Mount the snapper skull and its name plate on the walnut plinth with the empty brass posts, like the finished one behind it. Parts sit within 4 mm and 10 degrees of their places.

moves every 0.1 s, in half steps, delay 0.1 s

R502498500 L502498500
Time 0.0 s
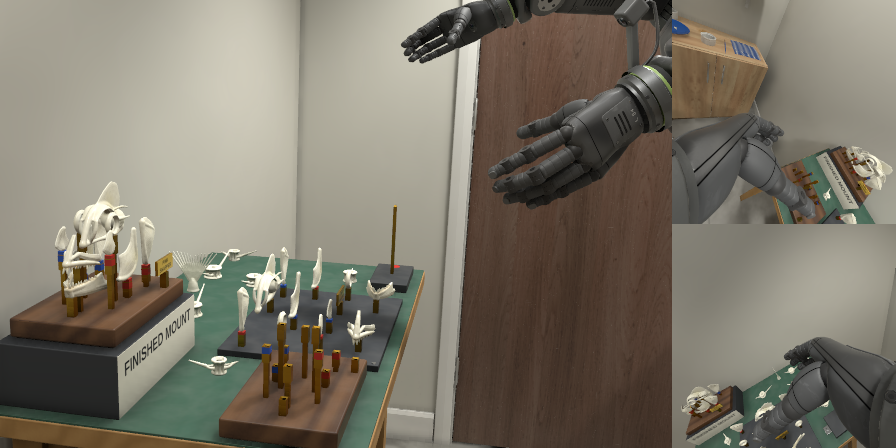C513 R538501568437552443439511578080t513490603i518589604m503590605r489590602l476588586e652482598 L545528438426541553541466585081t513510603i518411604m503411605r489410602l476412586e617495368

hold
Li501500500r500509501l500502501
Lm501500500r500536496l502520506
Li502500500m502500500r502554473l505545497
Lr502545457l506552473
Lr502521462l504533460
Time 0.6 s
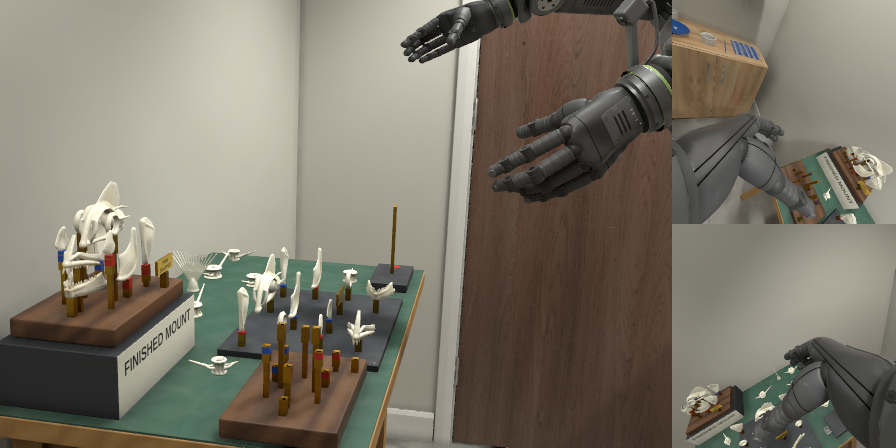C513 R538501568437552443439512578080t513490603i518589604m503590605r489590602l476588586e652482598 L545528438426541553541466585081t513510603i519411604m505411605r490457588l479446589e617495368

Ll502511468
Lr500500494l500500487
Ll500500496
R504494499 L504494499r500500498
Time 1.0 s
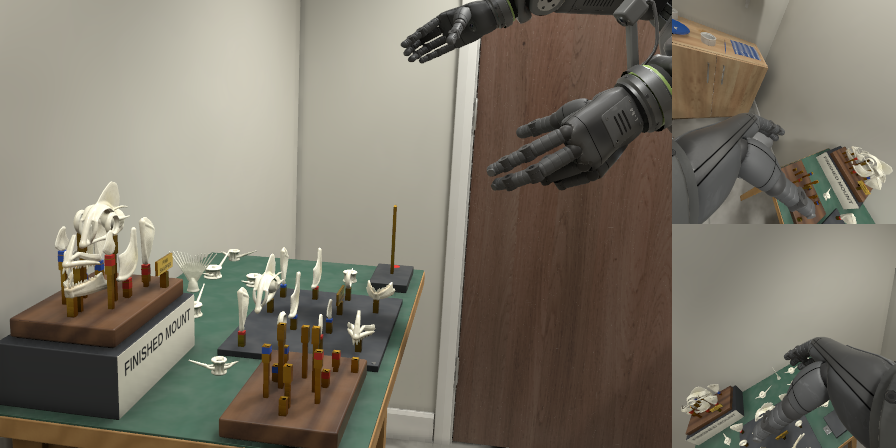C513 R538501568437552443439512578080t513490603i518589604m503590605r489590602l476588586e652482598 L545528438426541553541466585081t513511603i520411604m505411605r491467559l482468552e617495368

R504480499e500482500 L504482499e500482500
R504460499e500464500 L504462497r500500498e500464500
R504442499e498446500 L502444498e500448500
R504434497e498440500 L502434498e502440500
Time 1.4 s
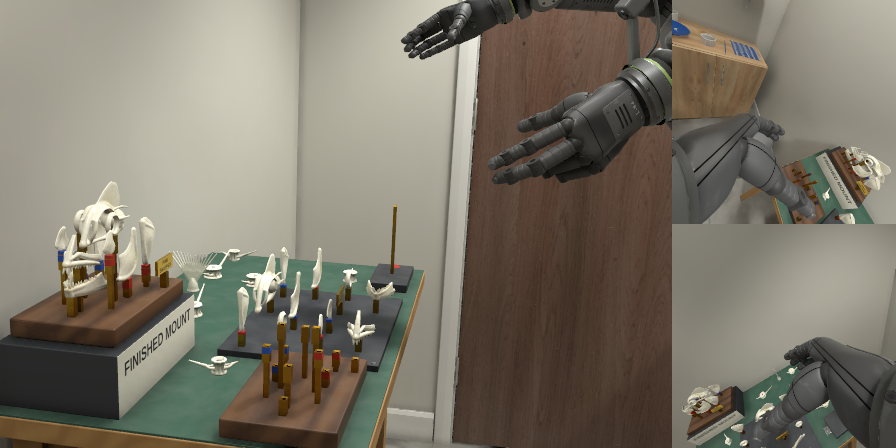C513 R538496568437552443439511578080t513490603i518589604m503590605r489590602l476588586e652478598 L545523438426541553541467585081t513511603i520411604m505411605r491467557l482468551e617490368

R502432498e498440498 L502432500r500499499e502438500
R502440498e498444500 L502438500e500442500
R502452500e500446500 L502452500e496448501
R502470500e500460502 Le496464501
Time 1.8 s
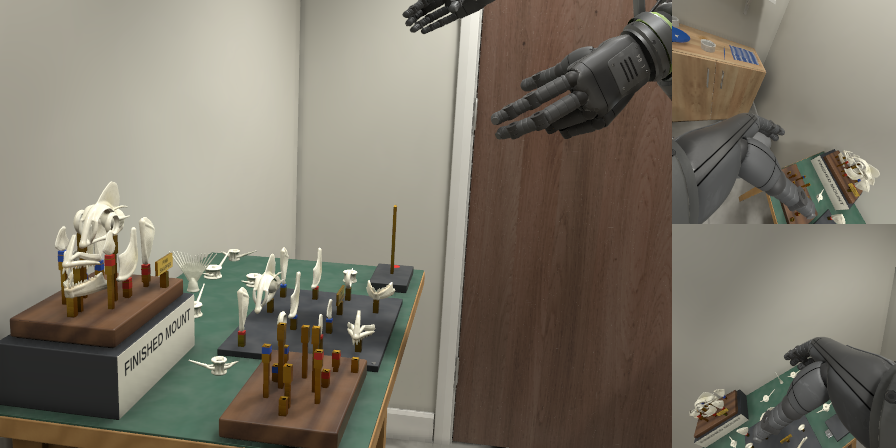C513 R538487568437552443439512578080t513490603i518589604m503590605r489590602l476588586e652468598 L545513438426541553541467585081t513511603i520411604m505411605r491466556l482468551e617480368

L504488499
hold
hold
hold
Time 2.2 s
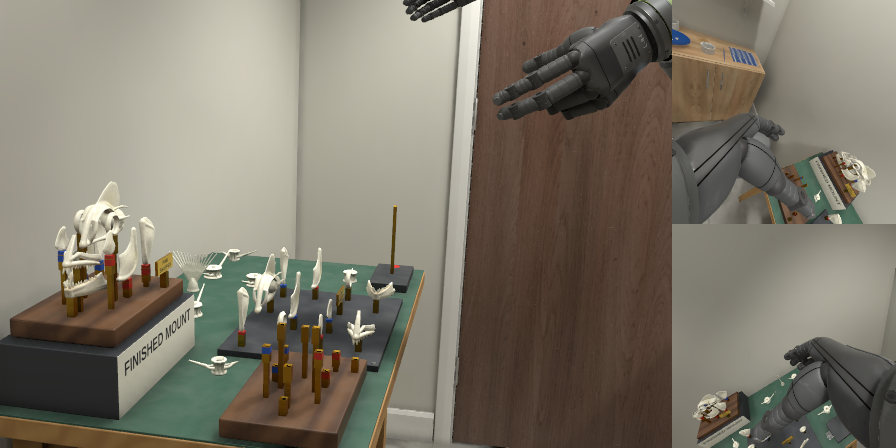C513 R538485568437552443439512578080t513490603i518589604m503590605r489590602l476588586e652465598 L545511438426541553541466585081t513511603i520411604m505411605r491466556l482468551e617478368

R504498499 L502498500
L505506505505502495500
L509520517516502487500
L517536530531504477500
L526552546545506464500
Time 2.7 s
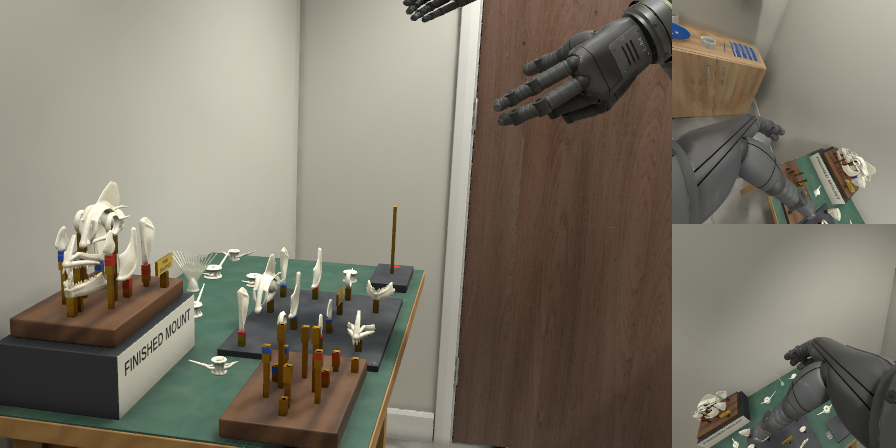C513 R538485568437552443439512578080t513490603i518589604m503590605r489590602l476588586e652465598 L546515441430541558539455580081t513511603i520411604m505411605r491466556l482468551e616479368

L537562565563506451500
L550564583579504438500
L563556599595500425500
L573540609609494413500e485550494
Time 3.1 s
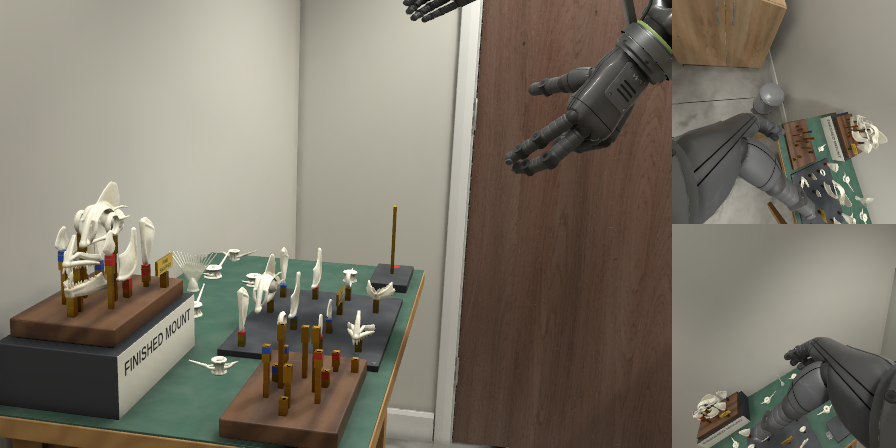C513 R538485568437552443439512578080t513490603i518589604m503590605r489590602l476588586e652465598 L553524453442536573522420556081t513511603i520411604m505411605r491466556l482468551e614485368

L576512617623486402500e487554494
L570480614634476390500e489560494
L552446603642464379500e490572491
L520420580646452368500e493576493
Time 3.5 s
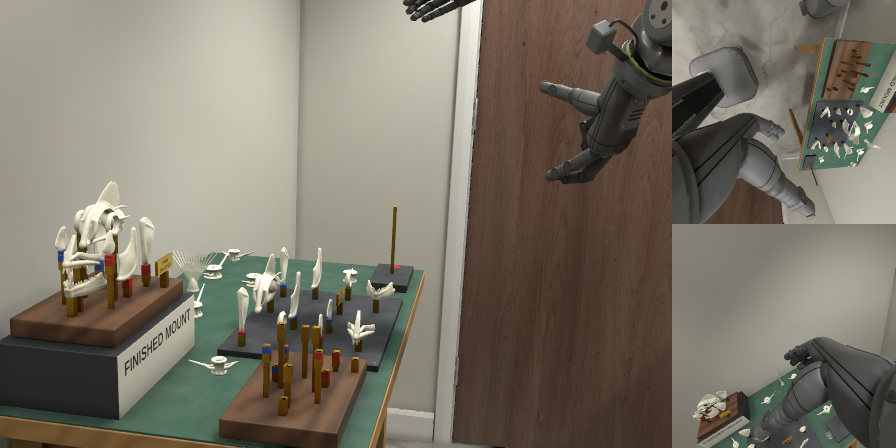C513 R538485568437552443439512578080t513490603i518589604m503590605r489590602l476588586e652465598 L565523472446510583465407488081t513511603i520411604m505411605r491466556l482468551e611494367

L482406550649442359500e497580496
L443408512647432351500
L406428473642424346500
L380464437636420341500
